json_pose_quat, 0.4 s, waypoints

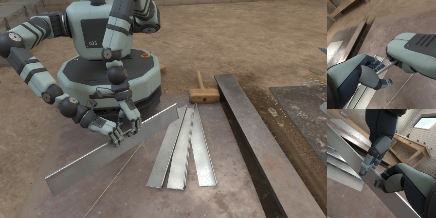R 540 78 196, 1 40 -92, 52 78 34, 0, tips 13 35 104, 18 44 105, 3 42 105, -11 39 101. L 501 101 210, 2 -30 -95, -63 -74 22, 33, tips 12 -17 105, 18 -63 106, 3 -62 105, -10 -64 102. Camera 1231 201 797, -82 5 -57, 8 100 -3
{"right": {"position": [0.540, 0.078, 0.196], "rotation": [0.051, -0.266, -0.942, -0.196], "gripper": 0.000, "thumb": [0.013, 0.035, 0.104], "index": [0.018, 0.044, 0.105], "middle": [0.003, 0.042, 0.105], "ring": [-0.011, 0.039, 0.101]}, "left": {"position": [0.501, 0.101, 0.210], "rotation": [0.141, 0.932, -0.329, 0.063], "gripper": 0.033, "thumb": [0.012, -0.017, 0.105], "index": [0.018, -0.063, 0.106], "middle": [0.003, -0.062, 0.105], "ring": [-0.010, -0.064, 0.102]}}

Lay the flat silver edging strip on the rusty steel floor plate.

{"right": {"position": [0.540, 0.078, 0.197], "thumb": [0.014, 0.054, 0.095], "index": [0.017, 0.034, 0.101], "middle": [0.004, 0.036, 0.102], "ring": [-0.010, 0.038, 0.101]}, "left": {"position": [0.501, 0.104, 0.221], "gripper": 0.034, "index": [0.018, -0.063, 0.105], "ring": [-0.011, -0.064, 0.102]}}
